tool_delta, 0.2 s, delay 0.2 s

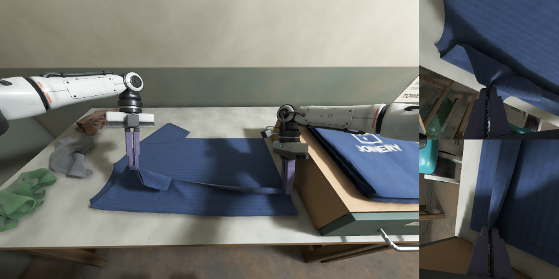R 268 455 233, 0 76 -64, -1 64 76, 4. L -249 373 279, 0 79 -62, 83 35 44, 4. Base. Head 0 43. Camera 1290, 0 68 73, 100 0 0

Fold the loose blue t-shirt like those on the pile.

R500500500500500500496 L496496500500500500497 B500500500 E499500
